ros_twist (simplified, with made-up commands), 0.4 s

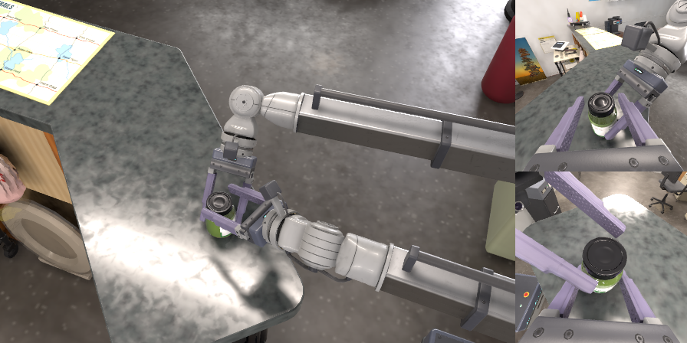R 885 93 1111, -5 71 -70, 100 6 0, 58. L 880 96 1183, 86 -30 -40, -33 -94 0, 62. Camera 637 576 2016, 20 -55 -81, -93 -36 2

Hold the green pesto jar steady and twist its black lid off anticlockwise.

right_twist: {linear: {x: 0.000, y: 0.000, z: 0.000}, angular: {x: 0.00, y: 0.00, z: 0.00}}
right_gripper: {position: 0.049}
left_twist: {linear: {x: 0.000, y: 0.002, z: 0.000}, angular: {x: -0.01, y: 0.00, z: -0.72}}
left_gripper: {position: 0.062}
